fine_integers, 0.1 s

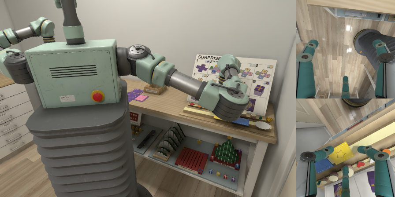R 81 -607 879, 3 3 -100, 100 -9 3, 69, tips 0 -42 147, 37 21 147, -37 21 147. L 439 265 1056, 0 0 -100, 0 -100 0, 142, tips 0 82 147, 71 -41 147, -71 -41 147. Base. Camera -653 -199 1342, 89 -6 -44, -9 -99 -4
8094,-60673,87939,23223,21147,602,6900,0,-4240,14689,3692,2134,14684,-3680,2115,14665,43859,26514,105617,31416,4,-26,14210,0,8201,14657,7109,-4105,14653,-7109,-4103,14653,0,0,0

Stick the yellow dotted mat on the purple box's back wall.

8109,-60661,86849,23246,21121,636,6876,0,-4227,14689,3668,2110,14680,-3638,2062,14668,43857,26491,105623,31413,4,-25,14210,0,8202,14656,7109,-4105,14653,-7110,-4103,14653,-6,-1,2
